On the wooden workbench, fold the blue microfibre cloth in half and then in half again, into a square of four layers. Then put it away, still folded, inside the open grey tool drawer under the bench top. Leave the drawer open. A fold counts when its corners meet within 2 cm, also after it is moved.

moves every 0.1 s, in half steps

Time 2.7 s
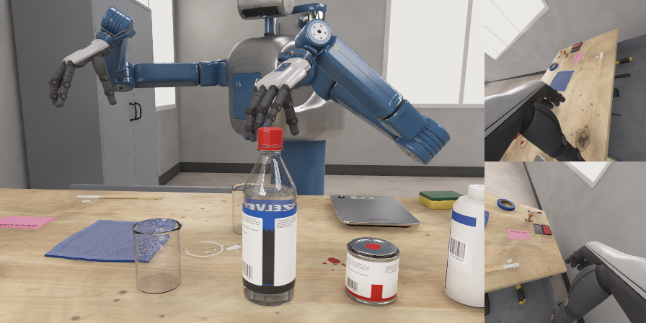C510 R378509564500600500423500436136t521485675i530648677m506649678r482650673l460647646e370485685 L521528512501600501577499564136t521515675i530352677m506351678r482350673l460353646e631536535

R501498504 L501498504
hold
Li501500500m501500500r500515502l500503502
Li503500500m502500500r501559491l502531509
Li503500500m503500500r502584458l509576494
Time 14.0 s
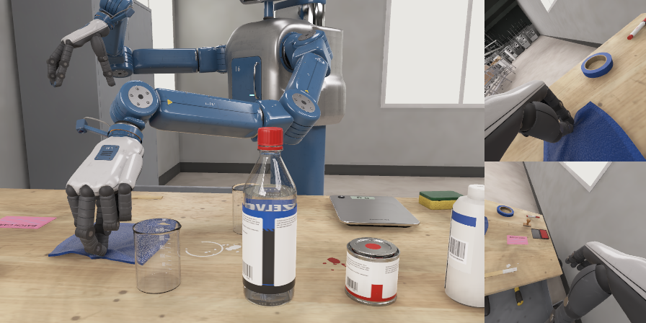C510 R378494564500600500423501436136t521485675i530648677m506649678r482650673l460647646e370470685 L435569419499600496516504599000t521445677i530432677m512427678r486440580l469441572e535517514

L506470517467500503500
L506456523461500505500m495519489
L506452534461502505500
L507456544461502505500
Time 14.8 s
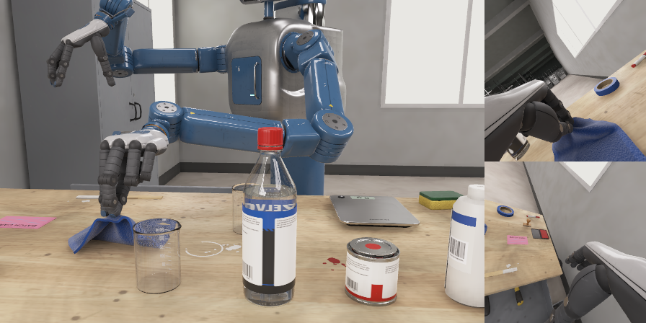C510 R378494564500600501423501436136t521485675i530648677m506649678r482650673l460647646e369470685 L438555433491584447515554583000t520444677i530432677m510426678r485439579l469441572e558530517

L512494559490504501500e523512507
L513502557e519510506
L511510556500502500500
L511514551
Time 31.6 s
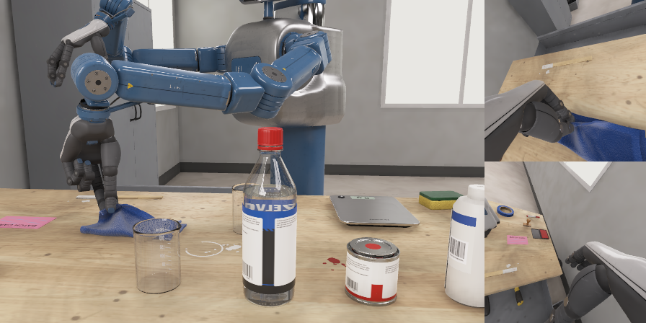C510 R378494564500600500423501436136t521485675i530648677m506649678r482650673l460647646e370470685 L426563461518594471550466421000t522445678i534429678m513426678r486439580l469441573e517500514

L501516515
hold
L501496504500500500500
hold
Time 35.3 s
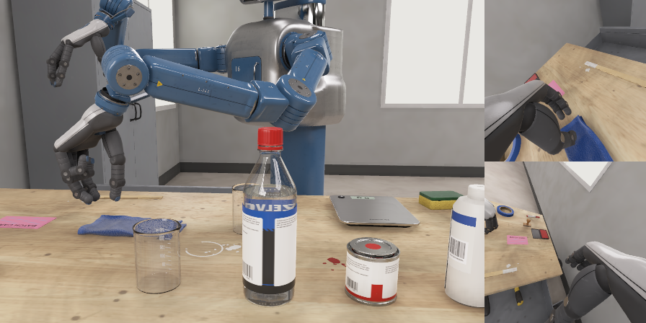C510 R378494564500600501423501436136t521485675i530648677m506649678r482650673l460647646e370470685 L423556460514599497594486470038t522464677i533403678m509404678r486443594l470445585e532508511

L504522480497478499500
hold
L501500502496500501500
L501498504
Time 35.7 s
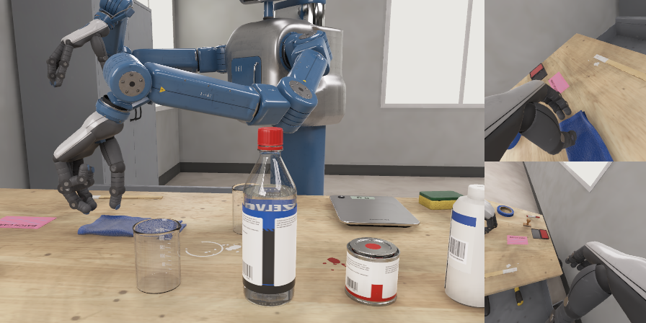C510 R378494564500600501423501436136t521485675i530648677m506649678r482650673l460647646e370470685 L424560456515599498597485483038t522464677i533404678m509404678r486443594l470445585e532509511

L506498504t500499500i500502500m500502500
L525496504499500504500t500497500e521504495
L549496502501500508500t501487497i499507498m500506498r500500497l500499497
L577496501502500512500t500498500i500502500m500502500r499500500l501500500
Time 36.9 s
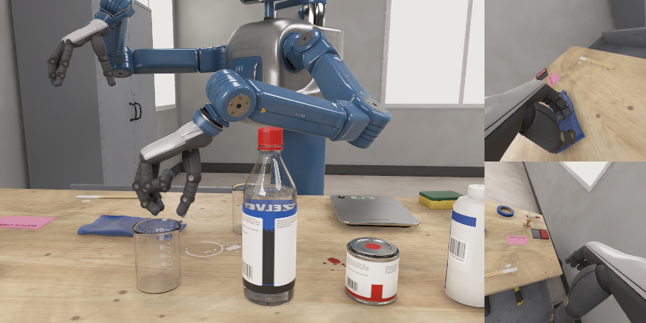C510 R378494564500600500423501436136t521485675i530648677m506649678r482650673l460647646e369470686 L461563457493600501598507482032t521461677i534407678m509406678r486443594l469444584e581520512

L507530502
R499498504 L501516502
hold
hold
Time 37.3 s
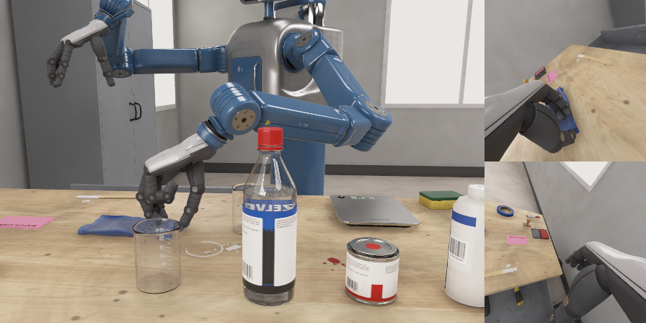C510 R377494564500600501423501436136t521485675i530648677m506649678r482650673l460647646e369470685 L462568457493600502598507482032t521461677i534407678m509406678r486443594l469444584e582522513

hold
R501498504 L501498502
L500500500t500498500i500502500m500502500
Lt500494500i500505500m500505500
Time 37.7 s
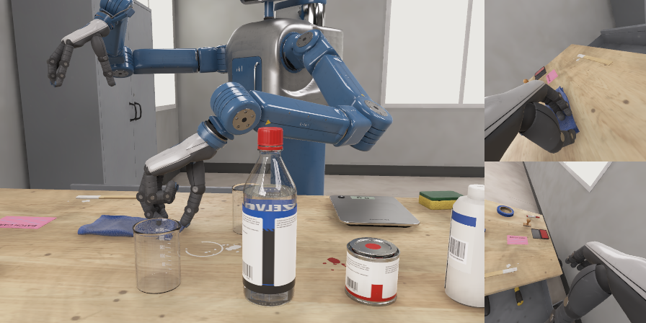C510 R378494564500600500423501436136t521485675i530648677m506649678r482650673l460647646e369470685 L462568457493600502598507482032t521460677i534407678m509407678r486443594l469444584e581522513

Li500505500
Lt500495500i500505500m500505500
L501498502t500496500i500505500m500505500
L501498502t500496500i500505500m500505500
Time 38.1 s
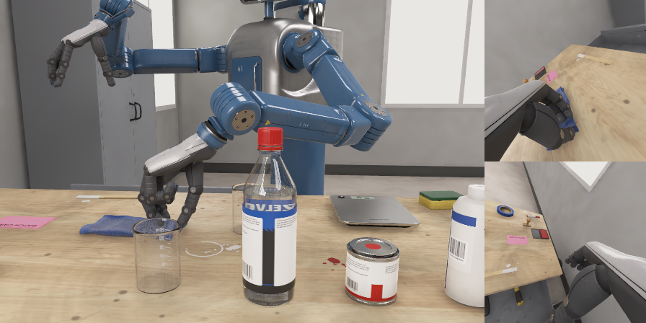C510 R378494564500600500423501436136t521485675i530648677m506649678r482650673l460647646e369470685 L462568456493600502598507482020t521454677i534413678m509413678r486443594l469444584e581522513

Lt500495500i500506500m500505500
Lt500495500i500506500m500506500
Lt500494500i500506500m500506500
Lt500494499i500507499m500506499
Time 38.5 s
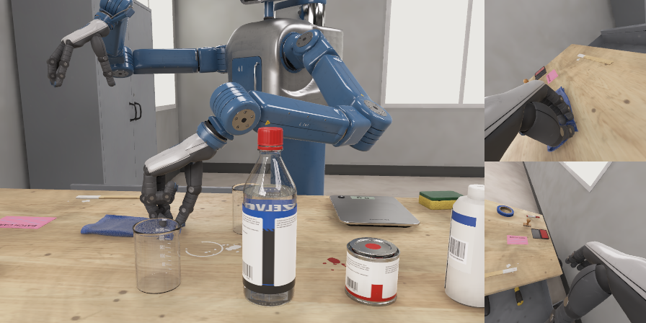C510 R378494564500600500423501436136t521485675i530648677m506649678r482650673l460647646e369470685 L462568456493600502598507482008t521449677i534420679m509419678r486443594l469444584e581522513

Lt500494499i500507499m500506499
Lt500494500i499506500m500506500
Li499505500m500505500
Lt501494499i499506499m500506499
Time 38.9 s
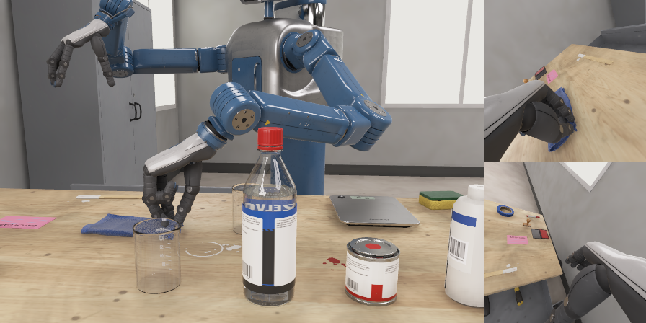C510 R378494564500600500423501436136t521485675i530648677m506649678r482650673l460647646e369470685 L462568456493600502598507482000t521446678i534426679m509424679r486443594l469444584e581522513

Lt501495499i500503499m500503499
Lt502481493i498510496m499509495r500500498l501500498
Lt504466486i495516493m498516491r500500496l501499496
Lt506456480i493521491m498521488r500500496
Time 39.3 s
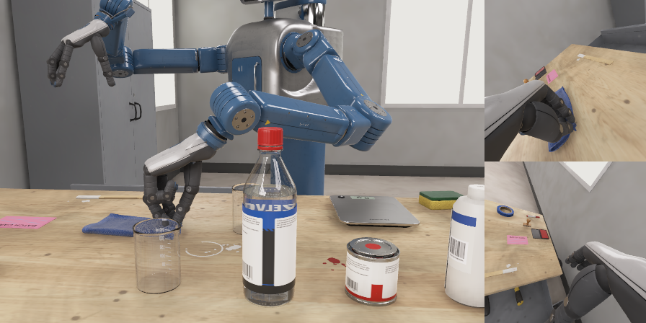C510 R378494564500600500423501436136t521485675i530648677m506649678r482650673l460647646e369470685 L462568456493600502598507482000t520442677i534429678m509427678r486443592l470444582e581522513

Lm498519489r500500496l501499496
Lt507461481r500500496l501499497
Li503523490r500499496l501499497
Lt508460481r500499496l500499497
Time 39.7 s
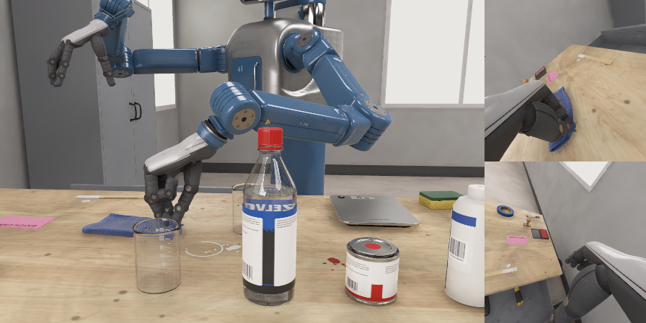C510 R378494564500600500423501436136t521485675i530648677m506649678r482650673l460647646e370470685 L462568456493600502598507482000t518441676i526428678m510429677r486443587l470443578e581522513

Lr500499496l500499497
Lt508459481m497516491r500499496l500499497
Lr500499496l500499497
L501496504499500498500r499499497l500499497
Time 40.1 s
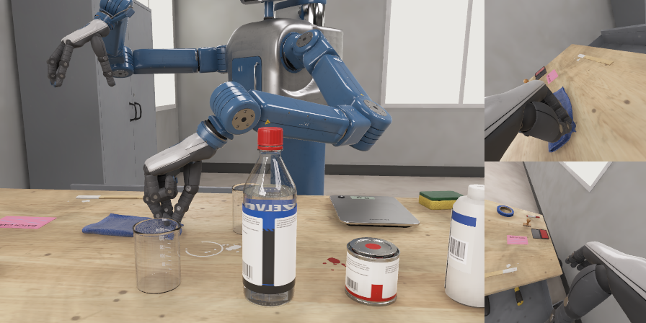C510 R378494564500600500423501436136t521485675i530648677m506649678r482650673l460647646e369470685 L462568456493600502598507482000t517441676i524427678m506430676r486441582l469441574e581522513

L501486502499500496500m501516491r499498498
L498476501497500491500
L498468501497500486500r500498499
L496468501496500482500
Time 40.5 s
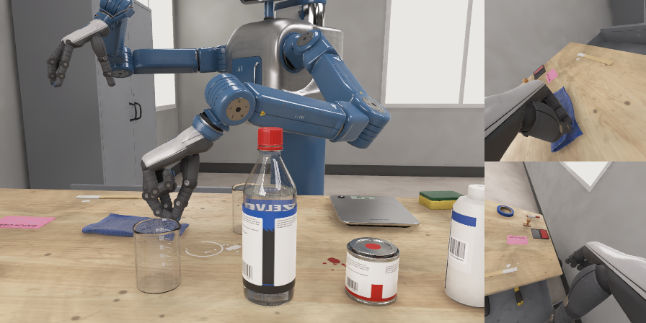C510 R378494564500600501423501436136t521485675i530648677m506649678r482650673l460647646e369470685 L462565456499600500598501482000t517441676i524427678m505431676r486440580l469440572e579519512

L497472503498500482500
L499482503497500486500
L501490502
hold
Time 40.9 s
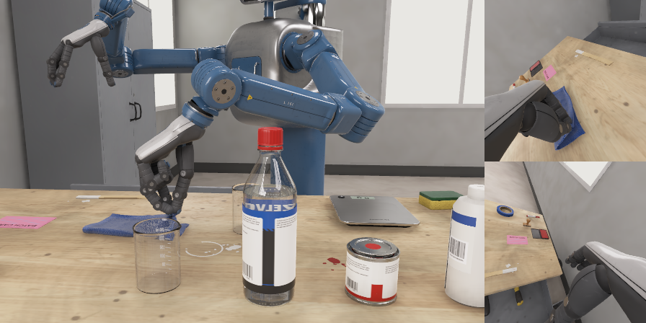C510 R377494564500600501423501436136t521485675i530648677m506649678r482650673l460647646e369470685 L462561455508600499598492482000t517441676i524427678m505431676r486439580l469440572e575516509

hold
hold
hold
L499496503
hold
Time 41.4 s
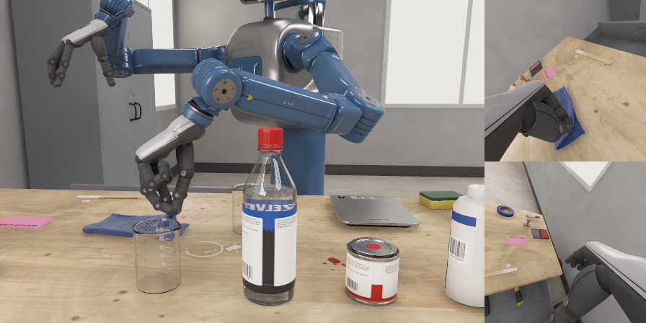C510 R378494564500600500423501436136t521485675i530648677m506649678r482650673l460647646e369470685 L462561455508600499598492482000t517441676i524427678m505431676r486439580l469440572e575516509

L499496503
hold
hold
L502506506501500502500
L503514508500500506500
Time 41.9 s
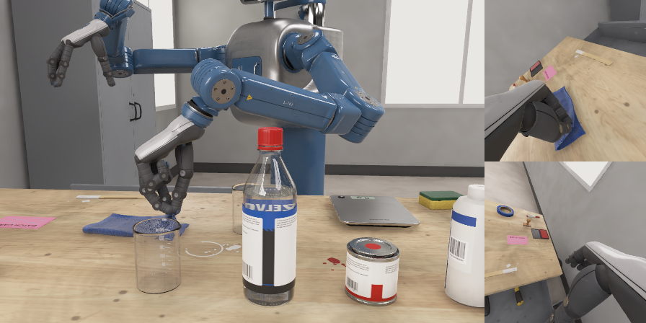C510 R378494564500600501423501436136t521485675i530648677m506649678r482650673l460647646e369470685 L462561455508600499598492482000t517441676i524427678m505431676r486439580l469440572e575516510

L505520507501500510500e511512507
L505520507502500512500
L504514505
L501510504501500504500t509460482
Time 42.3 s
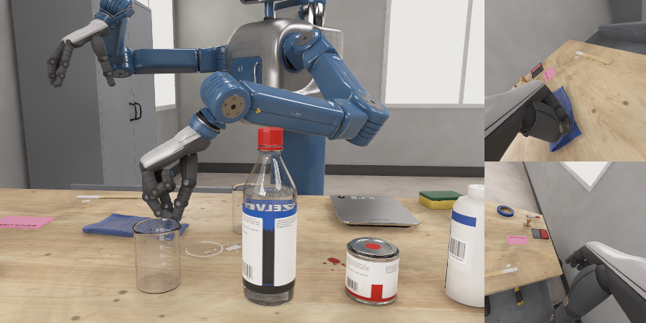C510 R378494564500600500423501436136t521485675i530648677m506649678r482650673l460647646e369470685 L463566457501600500598499482000t517441676i524427678m505431676r486439580l469440572e579518511

Lt508474489i505515494m502507495r500501502l501501502
Lt505502498i508496499m502490500r500501505l501503507
Lt503521501i505480500m501480501r500505510l501502508
Lt501525501i503475500m501483501r500503511l501502509
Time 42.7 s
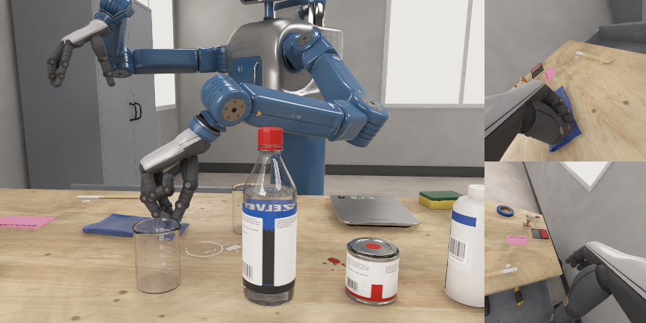C510 R378494564500600500423501436136t521485675i530648677m506649678r482650673l460647646e369470685 L462567456500600501598500482002t520445675i532422678m507421676r486441585l470443578e579519511

Lt501522501i502479500m502482502
Lt501507500i502492500r500499504l500501504
Lt500499500i501500500
L501496504i500502500
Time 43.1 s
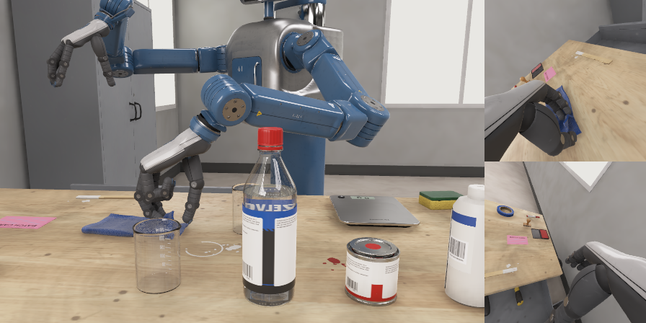C510 R378494564500600501423501436136t521485675i530648677m506649678r482650673l460647646e369470685 L462567456500600501598500482040t521465677i534403678m509404678r486443593l470444584e579519511

L503486503
L503474503
L499464503499500496500
L492462503498500494500
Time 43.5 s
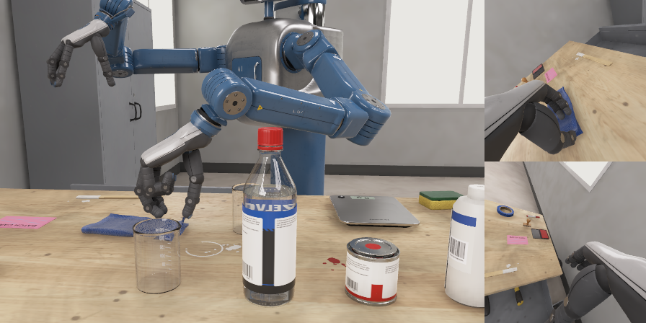C510 R378494564500600501423501436136t521485675i530648677m506649678r482650673l460647646e369470685 L463564456501600500598499482038t521463677i534404678m509404678r486443593l469444585e579517511

L492474503
L497488503499500498500
hold
hold
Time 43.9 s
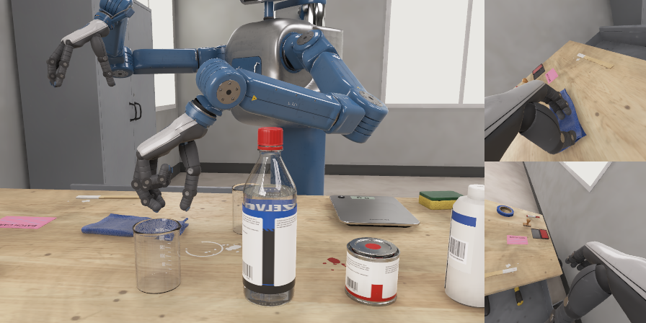C510 R378494564500600501423501436136t521485675i530648677m506649678r482650673l460647646e370470685 L462560456503600500598497482038t521463677i534404678m509404678r486443593l469444585e577516510

hold
hold
L501498504
hold
hold
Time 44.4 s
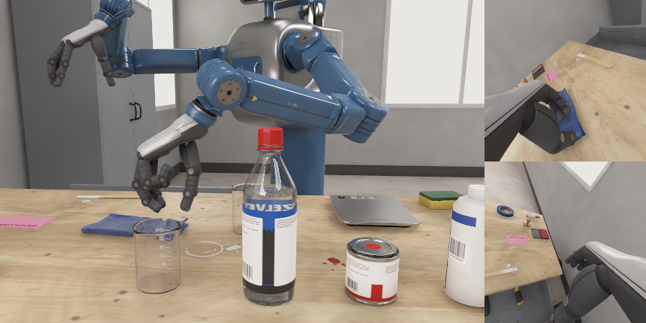C510 R378494564500600500423501436136t521485675i530648677m506649678r482650673l460647646e369470685 L462560456503600500598497482038t521463677i534404678m509404678r486443593l469444585e577516510

L501496502
hold
L497496503
L478496503499500496500
L455496503498500494500
L430496505499500492500
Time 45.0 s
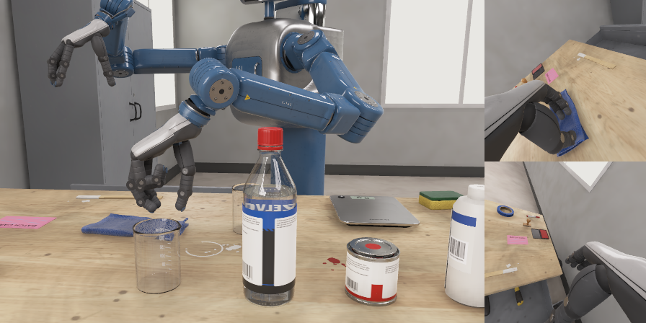C510 R378494564500600501423500436136t521485675i530648677m506649678r482650673l460647646e369470685 L458560456505600500598495482038t521463677i534404678m509404678r486443593l469444585e572516509

L415494504497500491500
L405494506496502489500
L404494504496502489500
L410498504495500493500
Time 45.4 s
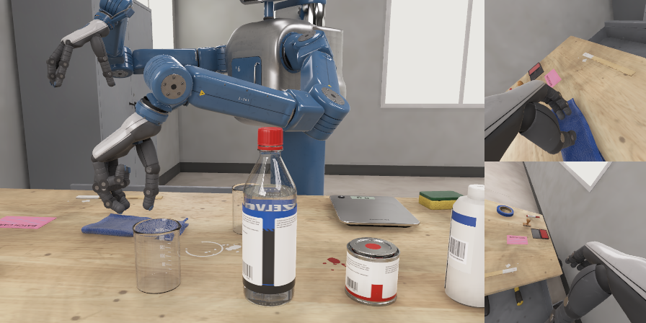C510 R377494564500600501423501436136t521485675i530648677m506649678r482650673l460647646e369470685 L439560456513599499597487481038t521463677i534404678m509404678r486443593l469444585e549513509

L419500505497500497500
L434502506496500499500
L446502504
L469502502
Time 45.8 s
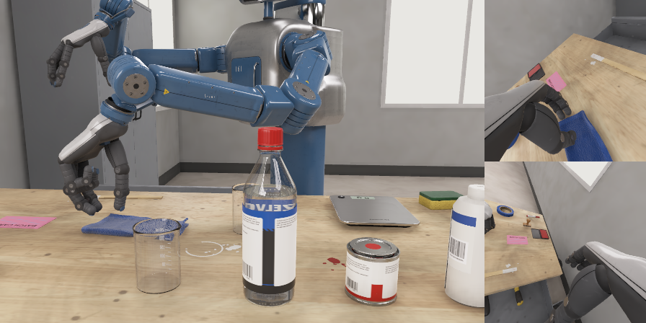C510 R378494564500600501423501436136t521485675i530648677m506649678r482650673l460647646e369470685 L426561457516599498597484481038t521463677i534404678m509404678r486443593l469444585e533509511

hold
hold
L503496503
L501498504
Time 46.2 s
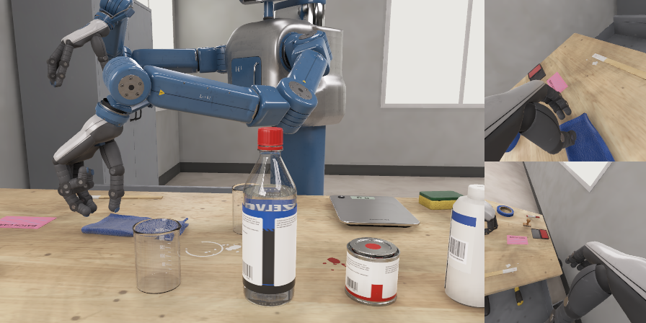C510 R378494564500600500423501436136t521485675i530648677m506649678r482650673l460647646e369470685 L423561456515599497597484482038t521463677i534404678m509404678r486443593l469444585e532509511

L503510508500502500500
L506522511500506500500
L505528509500506500500
L505526507500506500500
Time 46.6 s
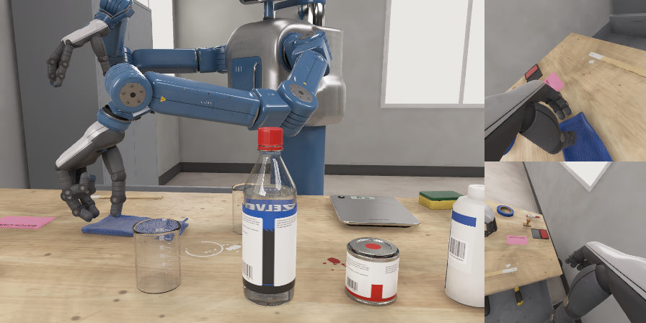C510 R378494564500600501423501436136t521485675i530648677m506649678r482650673l460647646e370470685 L424565457515599497596485479038t521463677i534404678m509404678r486443593l469444585e533511512

L504518505
L504510505
L501502504
L501502504
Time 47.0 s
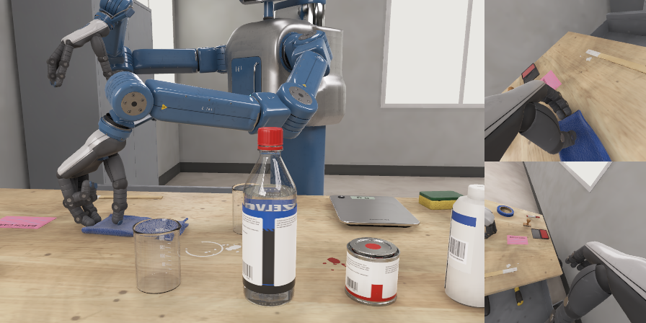C510 R378494564500600501423501436136t521485675i530648677m506649678r482650673l460647646e370470685 L424569458515599497596485477038t521463677i534404678m509404678r486443593l469444585e533512512

L501504504
Lt500498500m500502500
Lt500495500i500503501m500505500
Lt500495500
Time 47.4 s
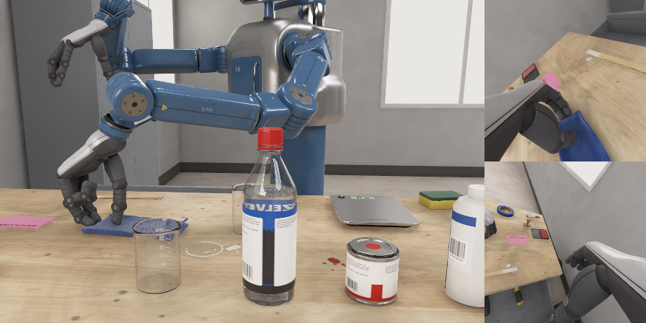C510 R378494564500600500423501436136t521485675i530648677m506649678r482650673l460647646e370470685 L424569458515599497596485477034t521461677i534405678m509406678r486443593l469444585e533513512

L503504503t500495500i500504500m500505500
Lt500495500i500506500m500505500
Li500506500m500505500
Lt500495500i500505500m500505500
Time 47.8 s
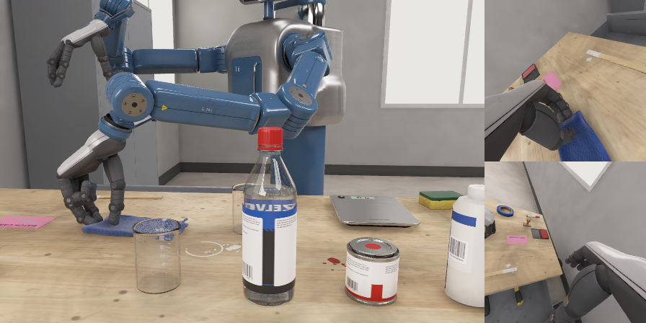C510 R378494564500600500423501436136t521485675i530648677m506649678r482650673l460647646e370470685 L424569458514599497596485477023t521456677i534411678m509412678r486443593l469444585e533513512

Lt500495500i500506500m500505500
Lt500495500i500506500m500505500
L503504503t500494500i500505500m500505500
Lt500494500i500506500m500505500
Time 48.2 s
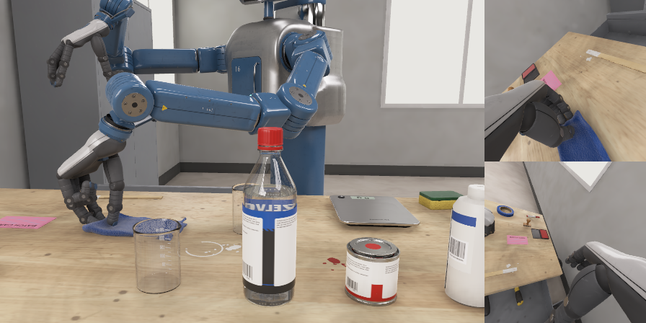C510 R378494564500600500423501436136t521485675i530648677m506649678r482650673l460647646e370470685 L424569458515599497596485477013t521452677i534417678m509417678r486443593l469444585e533513512

L503504503t500493500i500506500m500506500
Lt500493499i500506499m500506499
Lt500497498i500507499m500506499
Lt500497498i500507499m499507499
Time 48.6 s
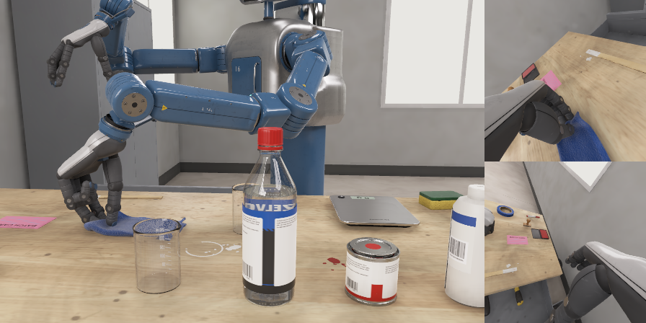C510 R378494564500600500423501436136t521485675i530648677m506649678r482650673l460647646e370470685 L424569458515599497596485477005t521449678i534422679m510423679r486443593l469444585e533513512

Li499502499
Lt501497499i499500499m500507499
Lt502482495i497509497m499507496r500500498l501500498
L504504501t504467488i496517494m499514491r500500496l501499496
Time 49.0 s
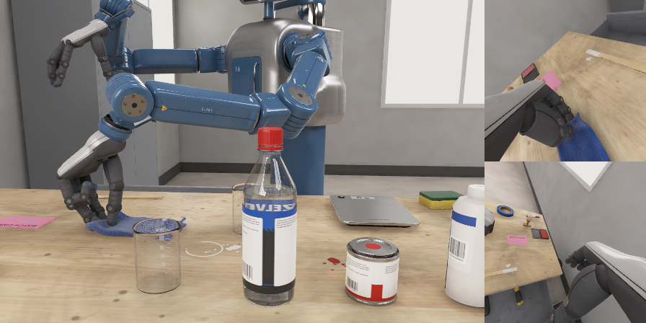C510 R378494564500600500423501436136t521485675i530648677m506649678r482650673l460647646e370470685 L424569458515599497596485477004t520450677i534424678m509427679r486443593l470444584e533513512

Lt506456481i495522491m498518488r500500496
Li495520491r500500496l501499496
L501502504m499519489r500500496l501499497
Li493518492r500500496l501499497
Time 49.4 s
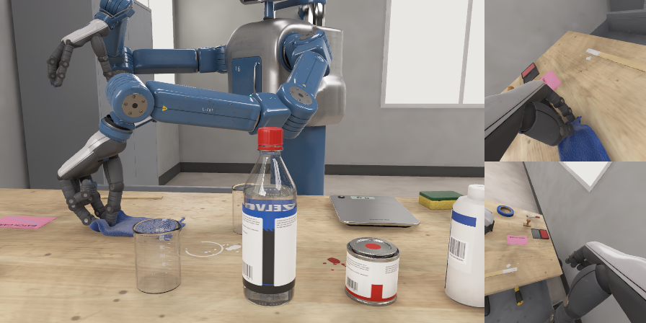C510 R378494564500600500423501436136t521485675i530648677m506649678r482650673l460647646e370470685 L425569457515599497596485477000t521447676i536428678m504429676r486443588l470443579e533513512

Lr499499496l500499497
Lr499499496l500500497
Lt505460482i494520491r500499496l500499497
Lr500499497l500499497
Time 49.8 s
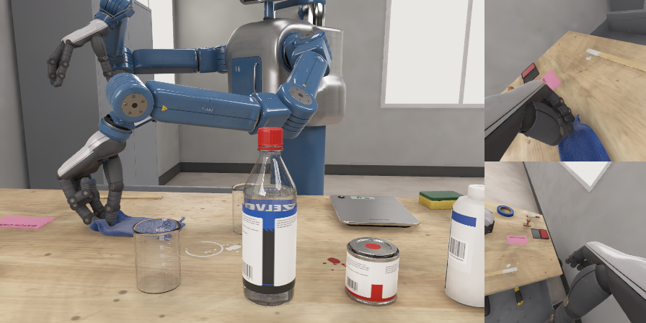C510 R378494564500600500423501436136t521485675i530648677m506649678r482650673l460647646e370470685 L425569457515599496596485477000t521446676i534427678m507428677r486442583l470442575e533513512

Lr500499497l500499497
L501500504501500502500m500518490r499498498
L503488503503500516500
L504472501507500532500r499498499
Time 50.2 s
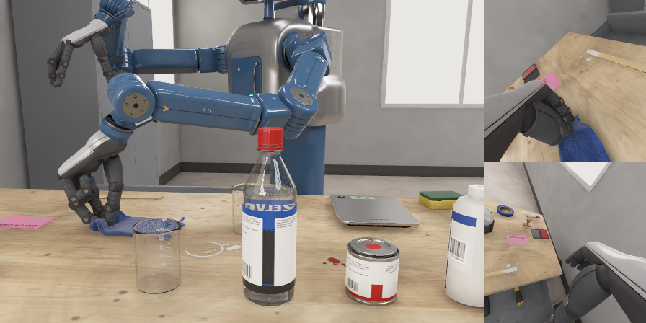C510 R377494564500600500423501436136t521485675i530648677m506649678r482650673l460647646e370470685 L424568458511599497597489477000t520446676i534427678m505429677r486440580l469441572e534514512

L516460497509500539500r500498499
L527450497509500539500
L539452495511500538500
L546458492511500538500
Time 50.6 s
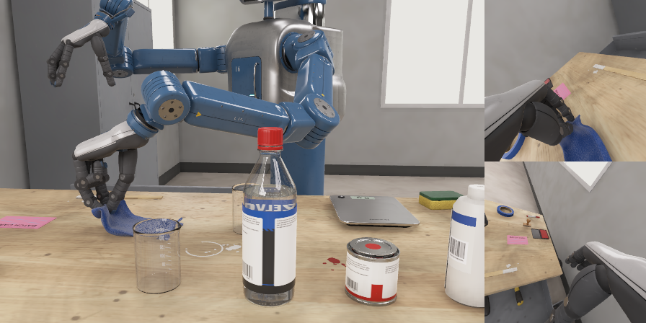C510 R378494564500600500423501436136t521485675i530648677m506649678r482650673l460647646e369470685 L426561457487599502596513477000t520445676i534426678m504428677r486439579l469441572e549520512

L556468489511500538500
L563476486511500538500
L566486488511500538500
L566494488511500537500
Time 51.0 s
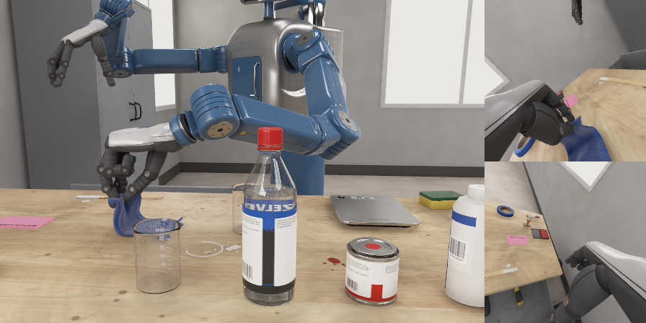C510 R378494564500600500423501436136t521485675i530648677m506649678r482650673l460647646e370470685 L438554454458590510588543479000t520445676i534426678m504428677r486439579l469441572e563529516

L564502488507500527500
L559506488504500518500
L554512490503500509500
L546516492
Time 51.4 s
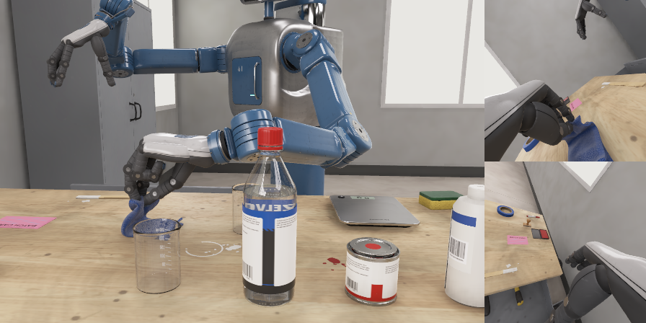C510 R378494564500600500423501436136t521485675i530648677m506649678r482650673l460647646e369470685 L448555451445583512580556481000t520445676i534426678m504428677r486439579l469441572e571535520

L529510498
hold
hold
L499496503
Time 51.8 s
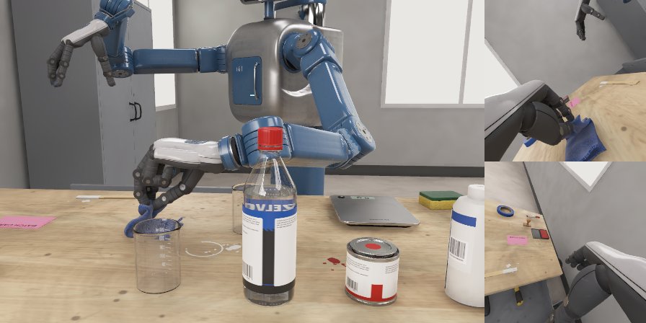C510 R378494564500600500423501436136t521485675i530648677m506649678r482650673l460647646e369470685 L453557451445582513580557481000t520445676i534426678m504428677r486439579l469441572e573535521

hold
hold
L513502502498500494500
L524506502499500490500e511484490
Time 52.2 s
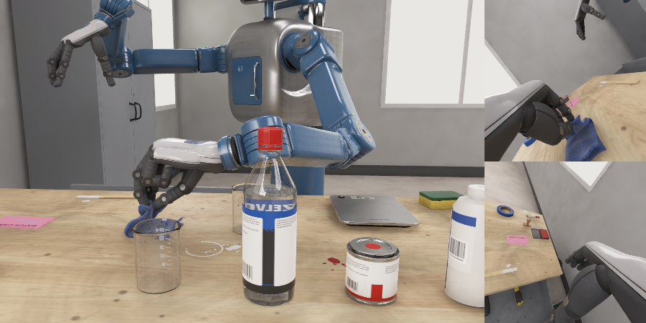C510 R378494564500600501423501436136t521485675i530648677m506649678r482650673l460647646e369470685 L454558450446583513581556481000t520445676i534426678m504428677r486439579l469441572e574535520

L526514502497500492500
L520520502
L511524502
L505520502t506462483m503518490
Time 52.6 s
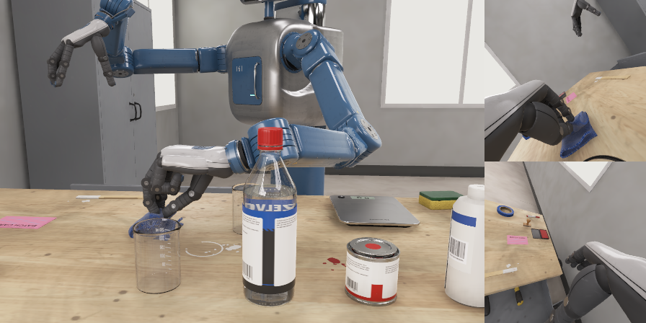C510 R378494564500600500423501436136t521485675i530648677m506649678r482650673l460647646e369470685 L458562450449585512583553480000t520445676i534426678m504428677r486439579l469441572e577534521

L501510504t504474489i497511495m503509494r500501502l501501502
Lt502499498i499493499m503492499r500501506l501503508
Lt501516500i500478501m502480500r500505510l501502507
Lt500521502i499480500m503477501r500503511l501502509
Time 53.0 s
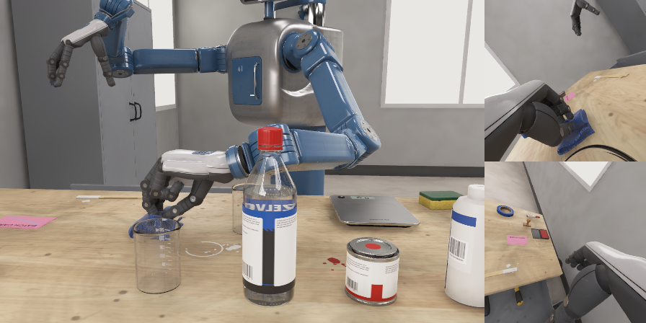C510 R378494564500600501423501436136t521485675i530648677m506649678r482650673l460647646e369470685 L458564450449585512583553480001t522444675i534420678m507422677r486440584l469443577e577535521

Lt500521502i500483499m502481501
Lt500508501i500496499m501493501r500500503l501501504
Lt500501500m500501500r500500502l500500502
L499496503499500498500t500498500i500502500
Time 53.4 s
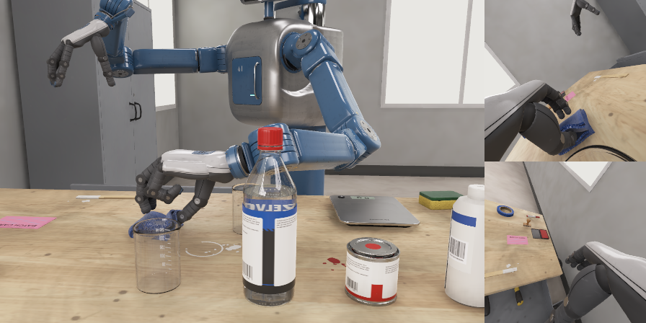C510 R378494564500600501423501436136t521485675i530648677m506649678r482650673l460647646e369470685 L458564450449585512583553480041t522465677i534403678m509402678r486443593l470445584e577535521

L493494505499500490500
L484490508495500480500
L480492509492500471500
L484498508492500465500
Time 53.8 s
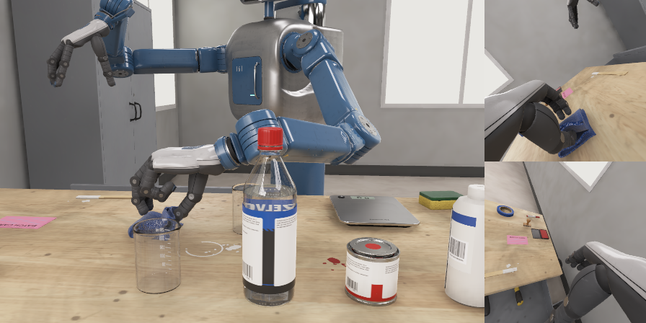C510 R378494564500600501423501436136t521485675i530648677m506649678r482650673l460647646e369470685 L456563450457590511587544479038t522463677i534403678m509404678r486443594l470444585e575530518

L496498506491500463500
L511494500489500463500
L528488496489500463500
L542488494490500465500
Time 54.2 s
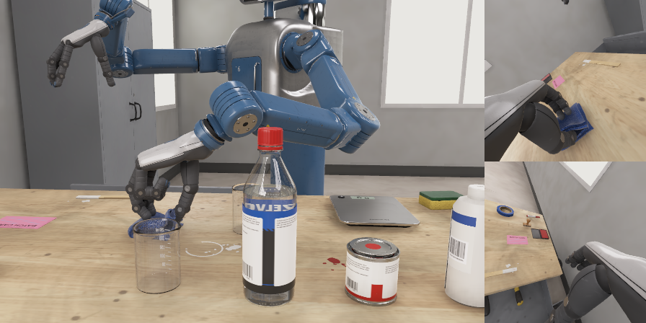C510 R378494564500600501423501436136t521485675i530648677m506649678r482650673l460647646e369470685 L459564450486599504596514477038t522463677i534404678m509404678r486443594l470444585e573522512

L554490492494500477500
L560492490
L558492490
L548490492
